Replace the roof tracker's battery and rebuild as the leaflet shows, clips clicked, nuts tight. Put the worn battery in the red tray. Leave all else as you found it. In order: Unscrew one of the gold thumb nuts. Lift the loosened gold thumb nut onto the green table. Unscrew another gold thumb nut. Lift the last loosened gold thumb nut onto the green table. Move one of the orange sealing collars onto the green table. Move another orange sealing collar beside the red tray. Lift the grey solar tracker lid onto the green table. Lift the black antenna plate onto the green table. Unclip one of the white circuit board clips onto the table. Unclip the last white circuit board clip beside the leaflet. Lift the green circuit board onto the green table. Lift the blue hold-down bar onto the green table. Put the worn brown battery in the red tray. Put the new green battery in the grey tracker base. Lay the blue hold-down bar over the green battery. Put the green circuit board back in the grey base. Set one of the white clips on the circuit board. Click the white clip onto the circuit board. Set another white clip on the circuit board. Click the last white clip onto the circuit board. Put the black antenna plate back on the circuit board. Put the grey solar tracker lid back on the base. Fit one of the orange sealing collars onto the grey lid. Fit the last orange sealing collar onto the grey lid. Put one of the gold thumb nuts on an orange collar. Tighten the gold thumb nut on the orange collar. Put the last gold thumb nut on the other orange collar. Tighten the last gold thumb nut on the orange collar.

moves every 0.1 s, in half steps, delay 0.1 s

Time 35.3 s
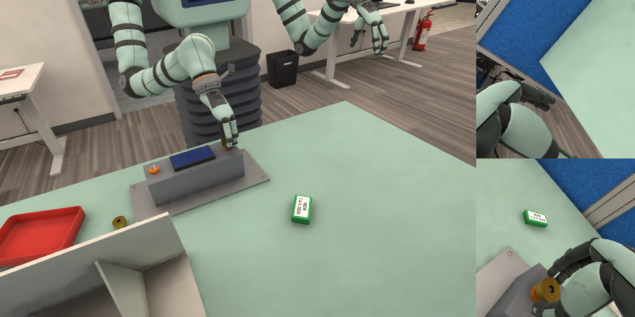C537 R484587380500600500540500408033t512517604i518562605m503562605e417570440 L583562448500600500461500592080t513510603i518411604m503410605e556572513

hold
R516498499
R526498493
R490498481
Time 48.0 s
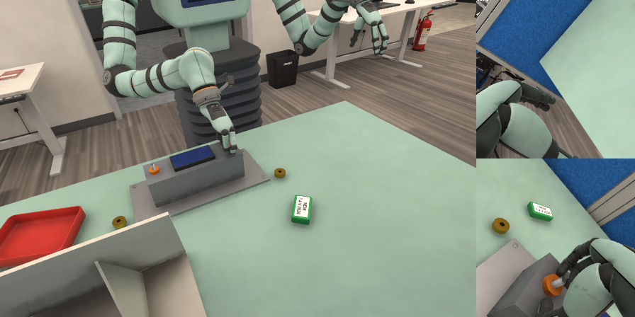C537 R483594380500600500540500408019t514517591i514561591m505537563e408565435 L583562448500600500461500592080t513510603i518411604m503410605e556572513

Rt500504500i500499500
Rt500503499i500498499m500500498
Rt500504498i500497498m500500497
Ri501495498
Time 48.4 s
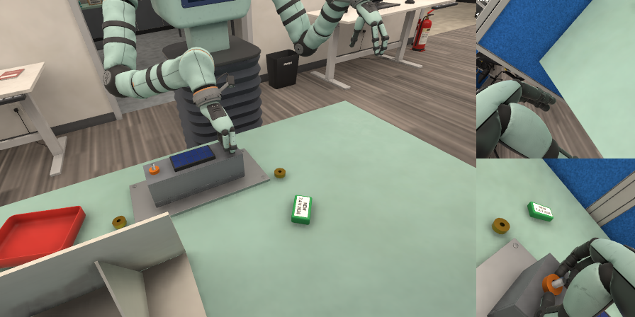C537 R483594380500600500540500408011t514523590i515556591m505537562e409565434 L583562447500600500461500592080t513510603i518411604m503410605e556572512

R499492502t501505498i501495498m500500497
R499480502t501503499i501497499
R499466502t500501500i500499500m500500497
R499454502
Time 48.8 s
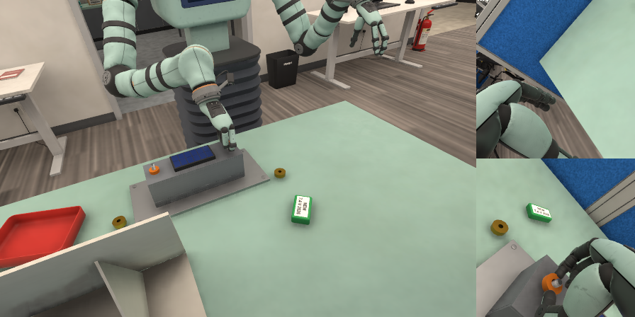C537 R483591380501600500540500408009t514524590i515554591m505537558e409565434 L583562447500600500461500592080t513510603i518411604m503410605e556572513

R506452501m500500498
R516462499t500502499i500497499
R534480500e533488484
R554504501e544488485
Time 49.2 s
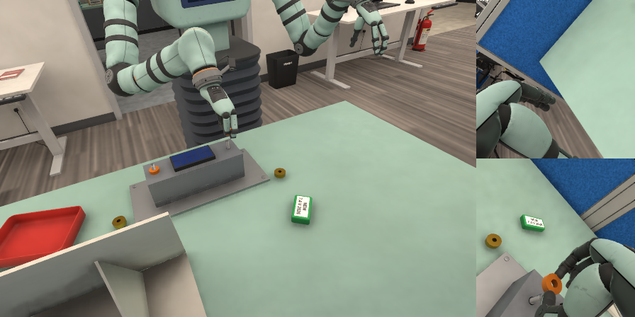C537 R486583380501600500540500408009t514524590i515554591m505537556e412564432 L583562448500600500461500592080t513510603i518411604m503410605e556572513

R568524499
R577538500500500500500t500503499
R580546502t501504499i501496499
R580550502m500501498e561476487
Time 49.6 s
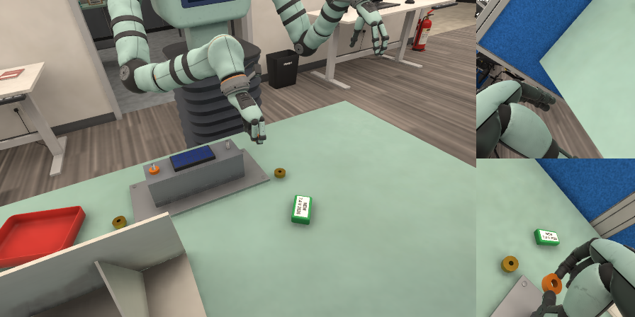C537 R502590379500600501540501408009t514524590i515554591m505537556e424561430 L583562447500600500461500592080t513510603i518411604m503410605e556572513

R574554501t501505499i501495499e557468482
R568560499t500505498e562472494
R555560499t500506498i500495498m500500499e559480504
R536556501i501494497m500500499e547486509
